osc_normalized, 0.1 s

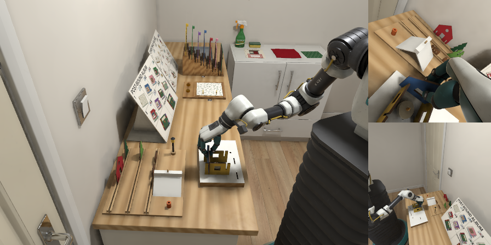R 369 -354 103, 3 0 -100, 96 -27 3, 0, tips 15 39 124, 24 54 125, 5 52 125, -11 43 56, -22 42 51. Base. Camera 763 354 810, -31 -76 -57, -92 38 0

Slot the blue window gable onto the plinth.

[0.000, 0.001, -0.014, 0.000, 0.000, 0.000, 1.00, 0.000, 0.000, 0.000, 0.000, 0.000, 0.000, 0.000, 0.000, 0.000, 0.000, 0.000, 0.000, 0.000, 0.000, 0.000, 0.000, 0.000, 0.000]
